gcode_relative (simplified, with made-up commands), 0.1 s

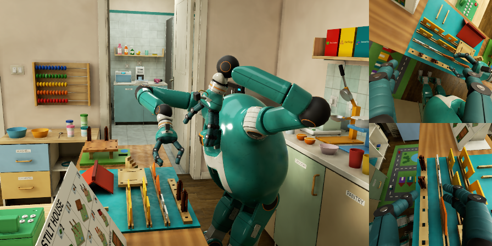R 399 136 151, 14 69 -71, 98 -21 -1, 49, tips 0 -33 145, 12 32 146, -12 33 147. L 366 318 316, 30 -23 -92, 16 -94 29, 126, tips 0 75 145, 12 -73 147, -12 -73 147. Base. Camera 841 1304 578, -39 -90 -21, -92 39 3

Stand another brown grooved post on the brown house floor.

T1 G91 G1 X-4.3 Y18.3 Z-2.4 A0.0 B0.0 C0.0 S49.3
